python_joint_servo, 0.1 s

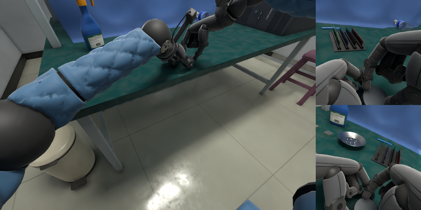R joints -4 109 45 108 102 -58 36, 647 -356 40, -3 27 -96, 100 1 -3, 9, tips 2 31 120, 25 68 124, 6 45 65, -13 42 58. L joints 117 -24 -77 52 61 -51 90, 651 -347 13, -18 -71 -68, -98 16 10, 18, tips 15 -22 123, 26 -70 125, 6 -45 63, -14 -43 56. Torso joints 8. Camera 310 -39 245, 60 -33 -73, -48 -88 0
right.servo_j([-0.072, 1.897, 0.788, 1.876, 1.779, -1.017, 0.636])
right.gripper.move(0.009)
right.move_thumb(0.002, 0.031, 0.120)
right.move_index(0.025, 0.068, 0.124)
right.move_middle(0.006, 0.045, 0.065)
right.move_ring(-0.013, 0.042, 0.058)
left.servo_j([2.050, -0.413, -1.343, 0.914, 1.073, -0.884, 1.576])
left.gripper.move(0.018)
left.move_thumb(0.015, -0.022, 0.123)
left.move_index(0.026, -0.070, 0.125)
left.move_middle(0.006, -0.045, 0.063)
left.move_ring(-0.014, -0.043, 0.056)
torso.move(0.008)

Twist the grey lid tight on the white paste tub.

right.servo_j([-0.050, 1.872, 0.739, 1.944, 1.660, -1.009, 0.896])
right.gripper.move(0.001)
right.move_thumb(0.018, 0.054, 0.113)
right.move_index(0.023, 0.042, 0.113)
right.move_middle(0.006, 0.045, 0.064)
right.move_ring(-0.013, 0.043, 0.057)
left.servo_j([2.053, -0.410, -1.350, 0.923, 1.055, -0.888, 1.601])
left.gripper.move(0.004)
left.move_thumb(0.025, -0.057, 0.111)
left.move_index(0.023, -0.032, 0.107)
torso.move(0.007)
